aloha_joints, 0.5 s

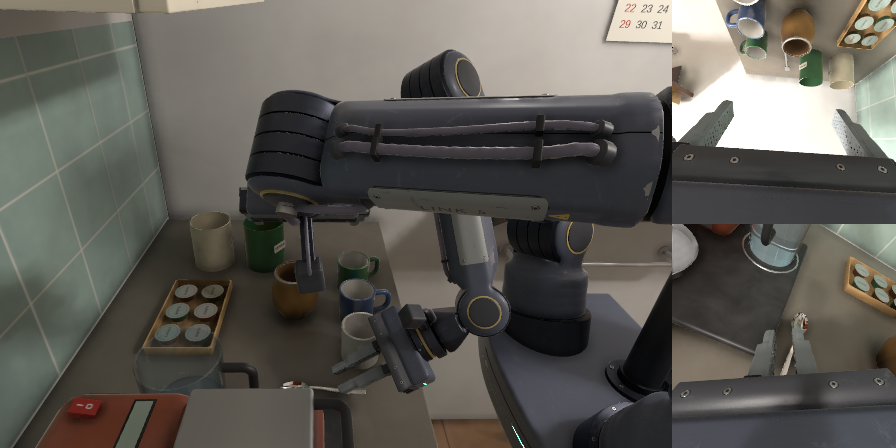R joints -23 50 22 131 53 -70 114, 436 6 68, 83 5 -55, 32 -86 40, 18. L joints -14 27 7 79 27 66 -80, 492 -30 319, 0 -77 -64, 100 0 0, 110. Torso joints 558. Camera 479 435 563, -5 -88 -48, -100 3 3
[-0.240, 0.472, 0.124, 1.374, 0.480, 1.155, -1.389, 1.00, -0.408, 0.881, 0.385, 2.281, 0.929, -1.223, 1.996, 0.16, 0.558]

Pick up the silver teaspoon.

[-0.241, 0.472, 0.123, 1.373, 0.479, 1.155, -1.387, 1.00, -0.430, 1.007, 0.441, 2.330, 0.948, -1.482, 2.480, 0.16, 0.558]
